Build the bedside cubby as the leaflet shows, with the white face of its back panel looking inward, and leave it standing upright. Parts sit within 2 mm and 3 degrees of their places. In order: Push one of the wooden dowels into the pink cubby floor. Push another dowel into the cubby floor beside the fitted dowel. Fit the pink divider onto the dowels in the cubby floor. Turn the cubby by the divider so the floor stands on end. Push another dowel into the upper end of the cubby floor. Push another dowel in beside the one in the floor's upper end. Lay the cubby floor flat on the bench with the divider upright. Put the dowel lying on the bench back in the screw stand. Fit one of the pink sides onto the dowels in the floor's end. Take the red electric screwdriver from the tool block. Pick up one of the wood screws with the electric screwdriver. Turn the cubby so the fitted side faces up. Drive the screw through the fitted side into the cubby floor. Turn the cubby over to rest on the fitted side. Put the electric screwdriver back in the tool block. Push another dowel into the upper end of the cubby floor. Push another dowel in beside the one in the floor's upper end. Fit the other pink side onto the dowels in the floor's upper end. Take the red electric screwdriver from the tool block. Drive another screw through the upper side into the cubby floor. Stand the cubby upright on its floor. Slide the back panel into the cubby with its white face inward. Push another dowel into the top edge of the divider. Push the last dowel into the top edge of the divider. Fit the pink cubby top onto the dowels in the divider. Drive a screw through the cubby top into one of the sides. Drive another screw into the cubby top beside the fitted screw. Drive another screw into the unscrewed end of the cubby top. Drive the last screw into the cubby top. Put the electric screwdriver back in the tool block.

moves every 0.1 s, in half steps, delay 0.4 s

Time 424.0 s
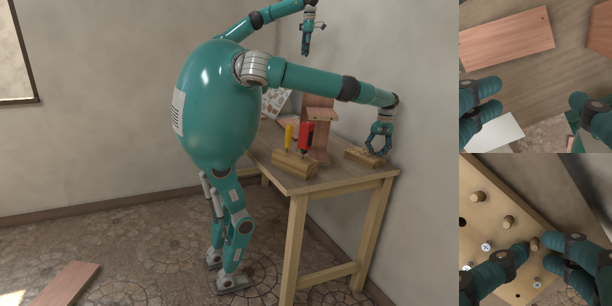C524 R663630539500600500597500474007t500488645i512512646m488512646e601550502 L592528618502600501482501402057t500538645i512463646m488463646e532493658

R500502500t500503498i500497498m500499499
Rt500506497i500494497m500498498
R500500500t500511495i500490496m500495497
R500498500t500514493i500488495m500492496
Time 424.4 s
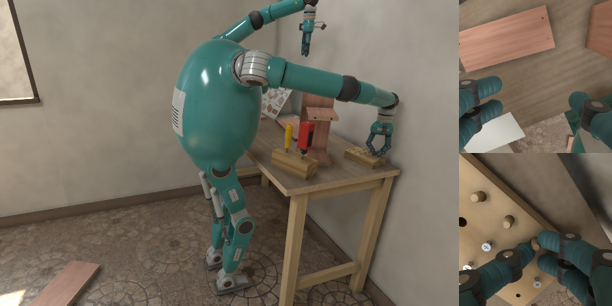C524 R663630539500600500597500474000t500491646i512510647m488507647e601550502 L592528618502600501482501402057t500538645i512463646m488463646e532493658

R500496500i500487495
R500496500i500486494
Rt500511495
hold
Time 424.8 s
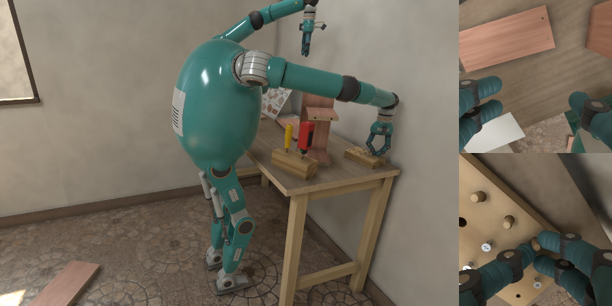C524 R663630539500600500597500474000t500493645i512510647m488504645e601550502 L593528618502600501482501402057t500538645i512463646m488463646e532493658

hold
R500498500
R500494500
R500490500
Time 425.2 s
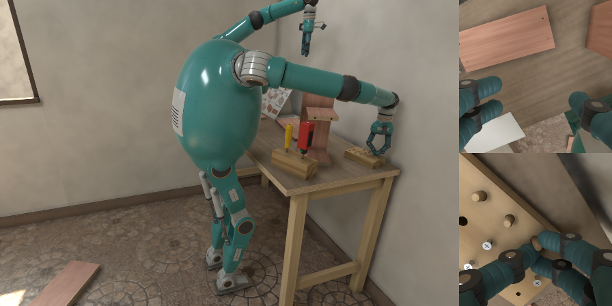C524 R663629539500600500597500474000t500494644i512510647m488502644e601550501 L593528618502600501482501402057t500538645i512463646m488463646e532493658

R500490500
R500488500
R500488500e502486494
R500492500e502488496
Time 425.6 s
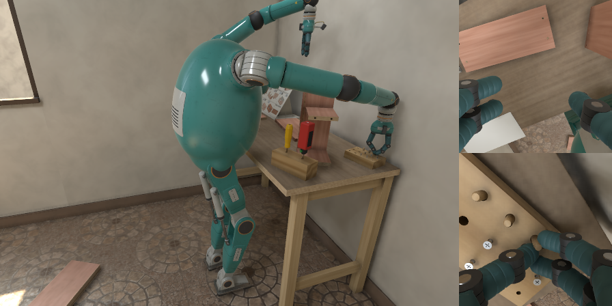C524 R663628539500600500597500474000t500494644i512510647m488502644e601549501 L593528618502600501482501402057t500538645i512463646m488463646e532493658

Re501496498
hold
hold
R498482499
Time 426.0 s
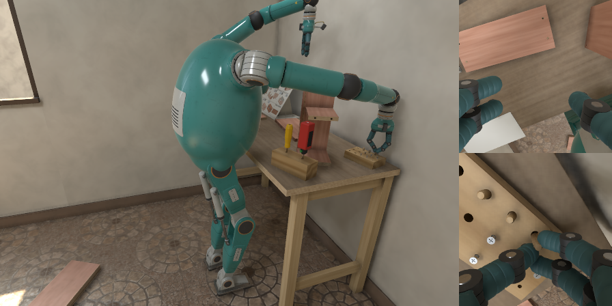C524 R663626539500600500597500474000t500494644i512510647m488502644e601547500 L593528618502600501482501402057t500538645i512463646m488463646e532493658

R496460500500498500500
R478442506
R459432511498498499500
R443424513
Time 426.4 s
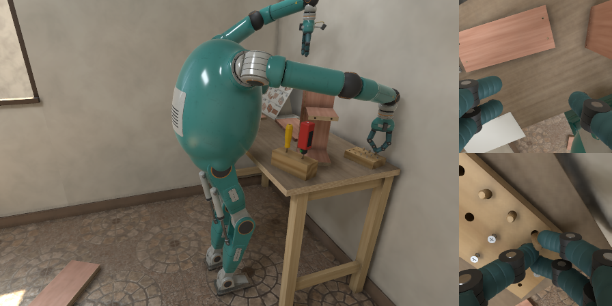C524 R662624539500600500597500474000t500494644i512510647m488502644e602546499 L593528618502600501482501402057t500538645i512463646m488463646e532493658

R435416516499496502500
R430414516499496502500e491444459
R430412518498496499500i500485493
R430414518499496497500
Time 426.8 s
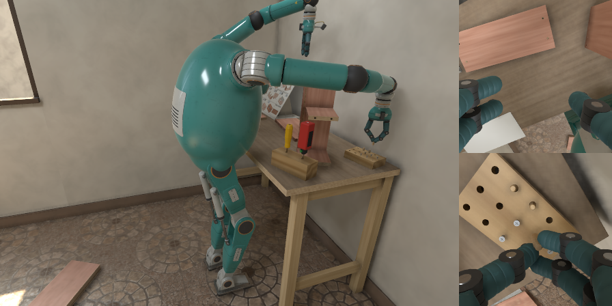C524 R655610541501600499597499476000t500494644i512510647m488502644e601538489 L593528618502600500482501402057t500538645i512463646m488463646e532493658

R427416519
R427416519501498498500
R429416520501496498500
R426418521501496498500
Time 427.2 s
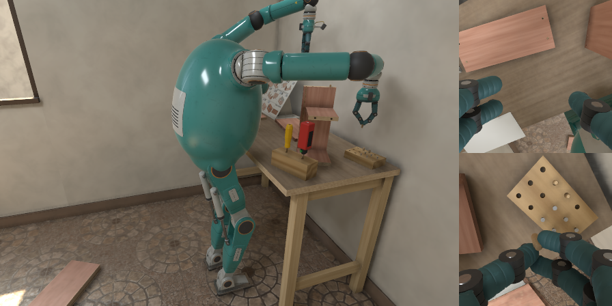C524 R638588545503600499598497479000t500494644i512510647m488502644e599526481 L593528618502600500482501402057t500538645i512463646m488463646e532493658

R425420525500496496500e490454502
R423424529502496496500e492454510
R422426530502496496500
R420438536502496496500
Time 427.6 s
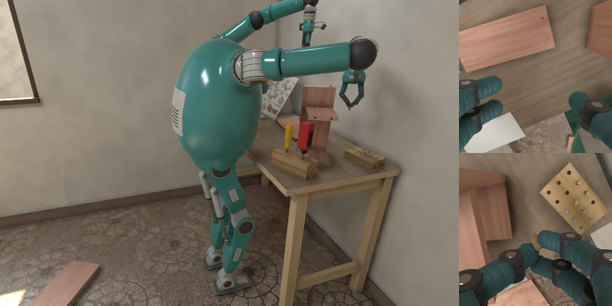C524 R622570550506600500598494481000t500494644i512510647m488502644e597517478 L593528618502600500482501402057t500538645i512463646m488463646e532493658

R421446543502496496500
R430462544502496496500
R438476544502496496500
R452486536503498497500
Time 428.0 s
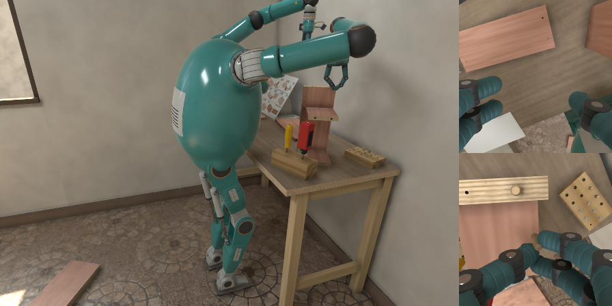C524 R606556556510600501598491484000t500494644i512510647m488502644e596508481 L593528618502600500482501402057t500538645i512463646m488463646e532493657

R464492528503498497500
R480498516
hold
hold
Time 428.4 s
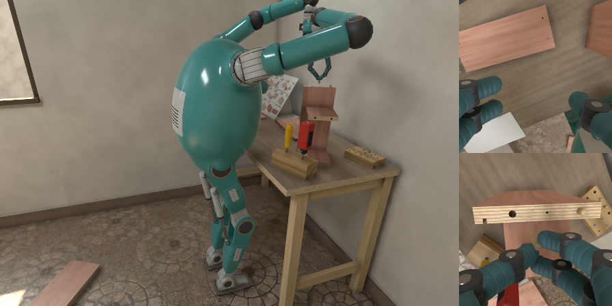C524 R593549565513599503598488486000t500494644i512510647m488502644e596503490 L593528618502600501482501402057t500538645i512463646m488463646e532493657

hold
hold
R502508505501500503500
R504516510
R503520508502500501500
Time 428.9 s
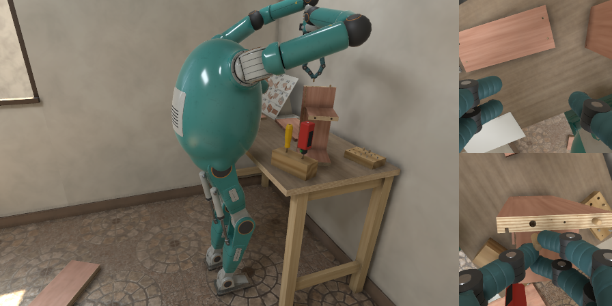C524 R590549567513599504598487487000t500494644i512510647m488502644e596503492 L593528618502600501482501402057t500538645i512463646m488463646e532493657

R502516505t500510496i500484493
hold
R500502500
hold
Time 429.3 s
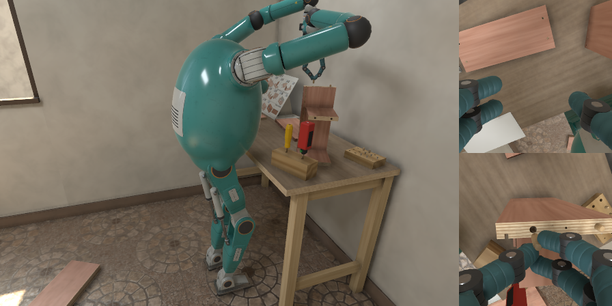C524 R591552569512599505598488486000t500494644i512510647m488502644e597504493 L593528618502600501482501402057t500538645i512463646m488463646e532493657

hold
hold
R500500500499500502500
R499502502498500506500
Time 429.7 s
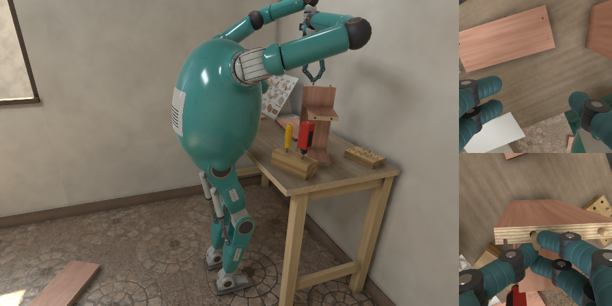C524 R591553569512599505598488486000t500494645i512509646m488502644e597505493 L593528618502600501482501402057t500538645i512463646m488463646e532493657

R499504502496500505500
hold
R500502500
hold
R501504498
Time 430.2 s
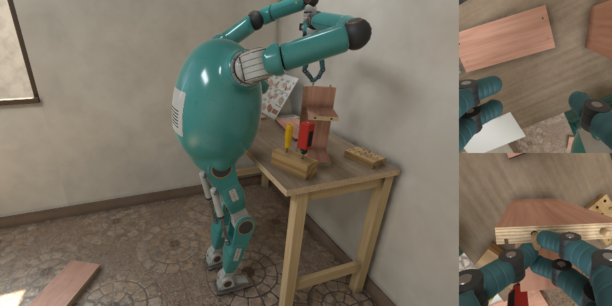C524 R591554569510599503599491487000t500494645i512509646m488502644e598505494 L593528618502600501482501402057t500538645i512463646m488463646e532493657

hold
R500504500
hold
R500504500
